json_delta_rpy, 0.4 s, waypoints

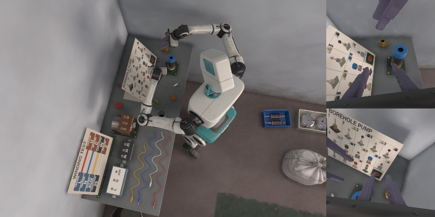R 595 -118 294, 49 33 -81, 71 -69 15, 32. L 526 -7 225, 40 -49 -77, -77 -63 0, 70. Base. Camera -99 541 1912, 22 -18 -96, -75 -66 -4

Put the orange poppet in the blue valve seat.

{"right": {"position": {"x": -94.6, "y": 73.9, "z": -93.5}, "rotation": {"roll": 6.1, "pitch": -3.3, "yaw": 13.9}}, "left": {"position": {"x": 20.6, "y": 127.4, "z": 8.2}, "rotation": {"roll": 0.1, "pitch": 0.1, "yaw": 0.0}}, "base": {"forward": -0.1, "left": 0.0, "turn_left": 0.0}}
